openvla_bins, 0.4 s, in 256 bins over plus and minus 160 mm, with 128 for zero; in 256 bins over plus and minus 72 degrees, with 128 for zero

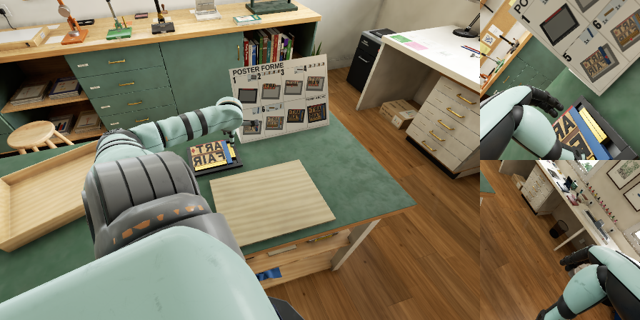R 475 334 236, 3 68 73, 88 -37 31, 81, tips 13 -10 103, 18 89 104, 3 90 105. L -39 -80 830, 4 67 74, 27 70 -66, 59, tips 13 -3 104, 18 -76 105, 3 -75 106. Base. Head 61 46. Camera 1476, -3 -68 -73

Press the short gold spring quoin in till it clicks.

128 128 128 128 128 128 255 128 128 128 128 128 128 128 128 128 125 125 79 128 128 128 188 128 128 128 128 128 128 128 128 128 128 128 128 128 128
